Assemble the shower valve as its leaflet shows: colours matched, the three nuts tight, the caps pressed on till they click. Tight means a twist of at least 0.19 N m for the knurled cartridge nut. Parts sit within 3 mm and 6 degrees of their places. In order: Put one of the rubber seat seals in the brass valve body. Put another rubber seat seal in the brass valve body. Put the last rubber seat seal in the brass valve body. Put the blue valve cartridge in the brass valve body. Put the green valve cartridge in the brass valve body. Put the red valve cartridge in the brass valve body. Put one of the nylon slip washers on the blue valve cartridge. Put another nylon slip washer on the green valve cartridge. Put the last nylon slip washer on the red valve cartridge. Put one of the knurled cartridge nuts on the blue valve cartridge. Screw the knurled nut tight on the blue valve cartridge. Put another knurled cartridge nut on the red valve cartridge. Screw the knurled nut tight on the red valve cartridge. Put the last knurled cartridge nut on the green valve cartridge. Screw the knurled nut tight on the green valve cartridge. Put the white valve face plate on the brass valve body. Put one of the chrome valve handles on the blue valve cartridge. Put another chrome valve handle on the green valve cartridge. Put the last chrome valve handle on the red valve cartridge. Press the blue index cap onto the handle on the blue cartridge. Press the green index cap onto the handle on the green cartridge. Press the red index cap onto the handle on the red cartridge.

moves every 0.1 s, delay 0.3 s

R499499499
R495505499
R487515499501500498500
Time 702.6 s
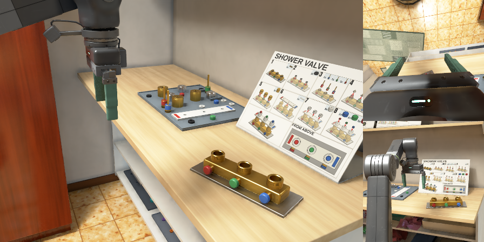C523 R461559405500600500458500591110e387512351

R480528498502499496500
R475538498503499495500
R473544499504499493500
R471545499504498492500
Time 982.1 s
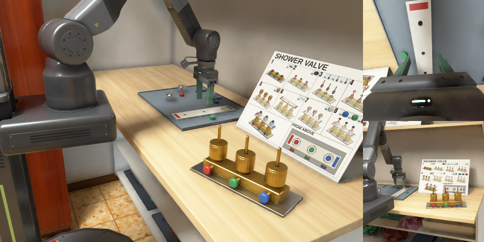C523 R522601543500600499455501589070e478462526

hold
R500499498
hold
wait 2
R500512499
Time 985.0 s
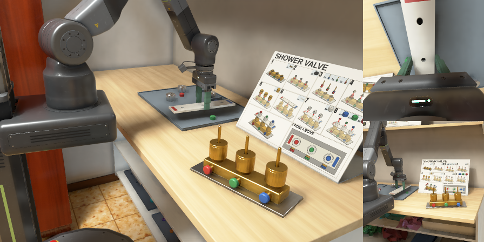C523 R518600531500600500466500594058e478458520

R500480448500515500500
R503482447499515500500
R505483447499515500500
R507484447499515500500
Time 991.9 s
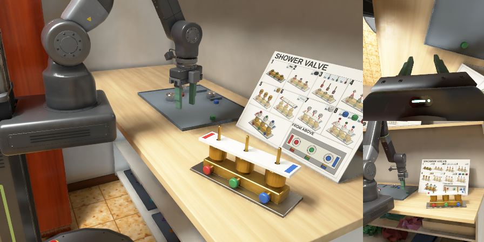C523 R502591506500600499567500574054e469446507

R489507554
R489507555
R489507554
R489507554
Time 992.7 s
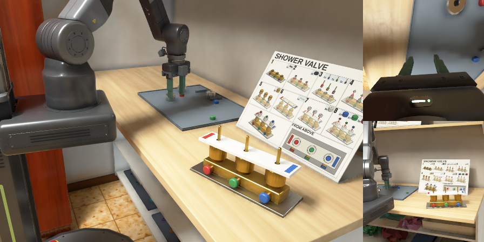C523 R493598553501600500567500574054e458456534

R487504541
R490502530
R495500516
R498500504
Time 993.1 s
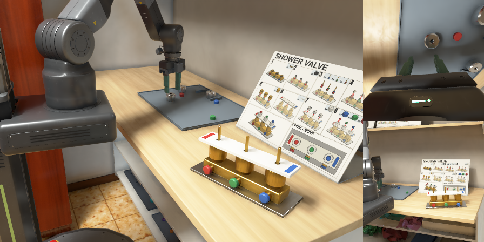C523 R488600576500600500567500574054e453462545

hold
hold
hold
hold
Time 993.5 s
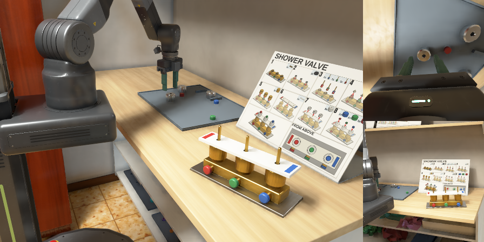C523 R486601582500600500567500574054e452463547

R500499498
R500499497
hold
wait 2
R501510499
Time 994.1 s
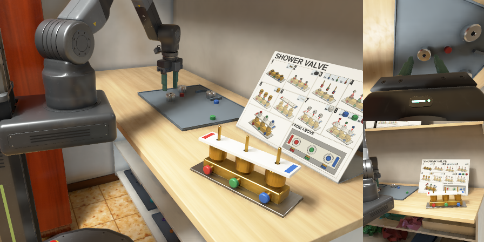C523 R486601581500600500567500574054e452463546

R502520500
R502523500
R500519499
R499511498
hold
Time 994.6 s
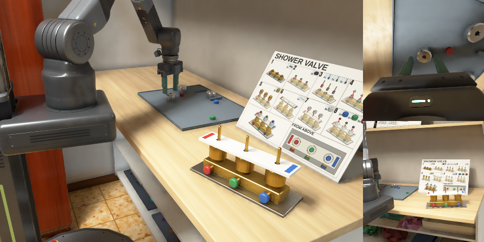C523 R487608582500600500567500574054e454468550

hold
R500499499500500500479
hold
hold
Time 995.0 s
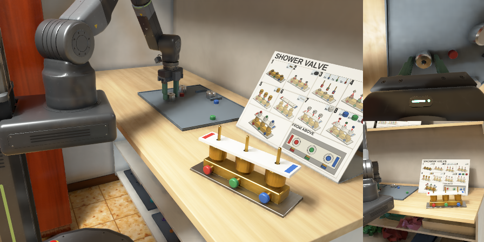C523 R487611581500600500567500574054e455470552

hold
hold
hold
hold
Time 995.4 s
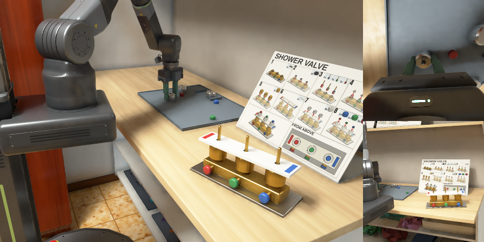C523 R487611581500600500567500574041e455470552

hold
R503491491
R508484480
R514483466
R518487455
R521489450
R522489449
R521489450
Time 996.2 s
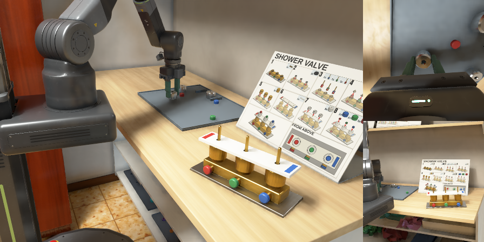C523 R492605568500600500567500574041e459463543

R521488449
R521488449
R521488449
R521487450499501500500
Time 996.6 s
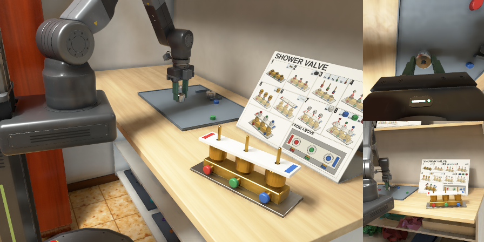C523 R500601549500600500567500574041e467457530

R521486450
R521487450
R521486450
R521486451
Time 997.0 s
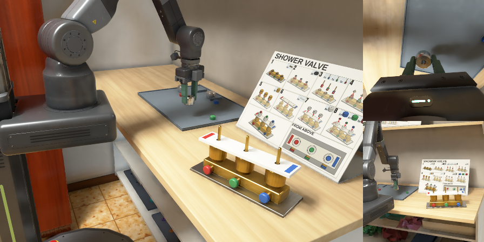C523 R509596527500600500568500574041e473452516

R521486451
R522486451
R522485451
R521484450
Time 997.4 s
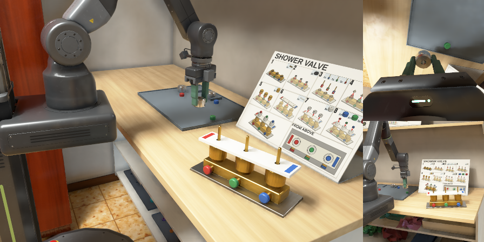C523 R517590506500600500568500574041e476448501

R521484451
R521484451
R522484451
R521484451
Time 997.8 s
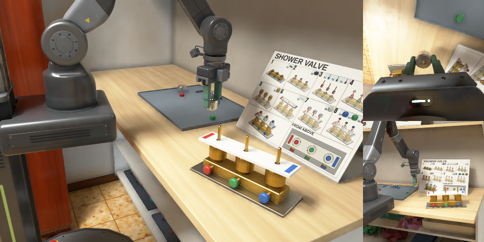C523 R527583481500600500568500574041e478446487

R521485452
R521485452500501500500
R521484452
R520483451
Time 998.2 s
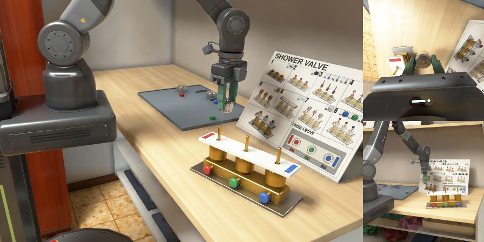C523 R535578463500600500568500574041e480446475

R520484451
R520485452
R520485452
R520485452
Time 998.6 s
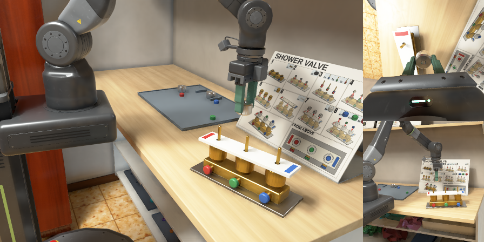C523 R544571441499600501568500573041e482449464

R520485454
R516489462
R511492471
R505495485
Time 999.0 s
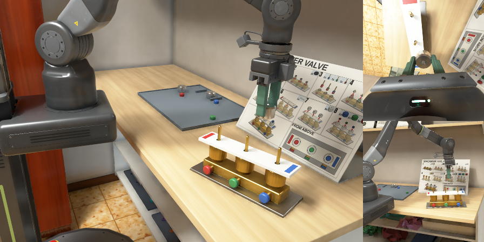C523 R553565420499600501568500573041e486454454

R501498496
R499499501
hold
hold
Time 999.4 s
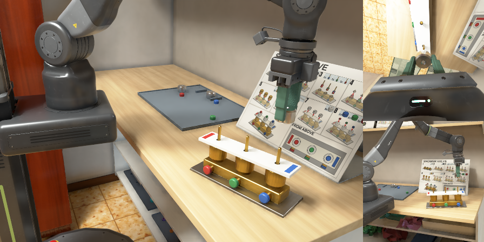C523 R557563409500600500568500573041e488456450

hold
R498499502
R498499503
hold
hold
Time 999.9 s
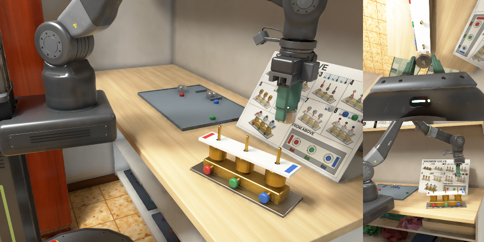C523 R557563409500600500568500573041e488456450

hold
R499511500
R499525500
R499533500
R499532501
